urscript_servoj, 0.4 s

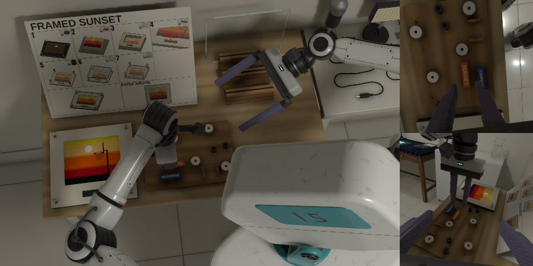R joints 53 76 -69 110 140 -45 102, 437 -168 978, 20 88 -44, 98 -22 0, 128. L joints 65 14 -70 90 -115 102 -50, 452 29 874, 0 -1 -100, -88 48 0, 34. Torso joints 377. Base. Camera 41 234 2131, 31 -23 -92, -61 -80 0
servoj([0.9327, 1.3282, -1.1962, 1.9120, 2.4504, -0.7802, 1.7834]) # right
rq_move(0) # right
servoj([1.1294, 0.2495, -1.2223, 1.5774, -2.0060, 1.7781, -0.8702]) # left
rq_move(187) # left
set_torso([0.377])
set_base([0.000, 0.000, 0.0000])

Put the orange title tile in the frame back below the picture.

servoj([0.9314, 1.3278, -1.1954, 1.9097, 2.4532, -0.7821, 1.7806]) # right
servoj([1.1383, 0.2322, -1.2329, 1.5526, -2.0029, 1.7789, -0.9068]) # left
set_base([0.000, 0.000, -0.0002])
